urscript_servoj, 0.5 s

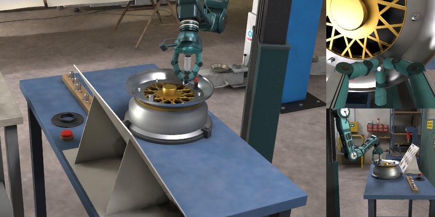R joints -66 7 117 15 -87 161, 204 353 130, 0 -1 -100, 0 -100 1, 9, tips 0 -13 151, 12 7 151, -10 6 151. Torso joints 824. Base. Camera 265 2001 813, 1 -90 -44, -100 -3 4
servoj([-1.1543, 0.1179, 2.0467, 0.2633, -1.5218, 2.8035])
rq_move(240)
set_thumb([0.000, -0.013, 0.151])
set_index([0.012, 0.007, 0.151])
set_middle([-0.010, 0.006, 0.151])
set_torso([0.824])
set_base([0.000, 0.000, 0.0000])

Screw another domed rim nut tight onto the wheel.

servoj([-1.0880, 0.1723, 2.0165, 0.5131, -1.6803, 2.4729])
rq_move(229)
set_thumb([0.000, -0.016, 0.152])
set_index([0.015, 0.008, 0.152])
set_middle([-0.012, 0.008, 0.151])
set_base([0.000, 0.000, -0.0004])
